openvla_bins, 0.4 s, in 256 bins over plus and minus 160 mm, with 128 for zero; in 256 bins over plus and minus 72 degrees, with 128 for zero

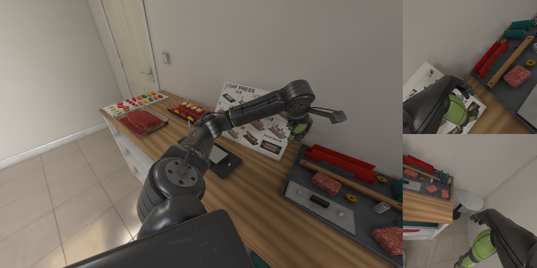R 339 270 -137, 0 80 60, 94 -20 26, 96, tips 15 -12 123, 21 106 124, 4 106 125, -13 107 122, -28 104 102. L 364 20 529, -1 79 61, -85 32 -42, 30, tips 15 -24 124, 24 -69 125, 6 -69 125, -10 -40 66, -21 -39 60. Base. Head 71 37. Camera 497, 0 -80 -61

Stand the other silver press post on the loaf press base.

128 128 128 128 128 128 255 128 128 128 128 128 128 128 128 128 128 128 128 128 128 128 206 154 101 128 125 127 80 128 128 128 128 128 128 128 128 128 128 128 128 128 128 128 128 128 128 128 128
